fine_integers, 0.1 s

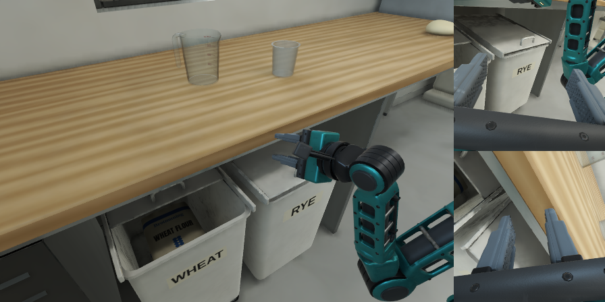R 453 -301 930, 70 -62 -34, -1 -49 87, 37. L 412 62 885, -5 -100 -7, -100 5 3, 94. Camera 457 176 1274, 20 -77 -61, -97 -23 -2
45276,-30074,93035,19543,4653,8092,3702,41218,6223,88466,12314,-12683,11183,9400

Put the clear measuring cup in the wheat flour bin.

44213,-32485,96714,19908,2765,8018,3974,41206,6228,88483,12315,-12686,11184,9400
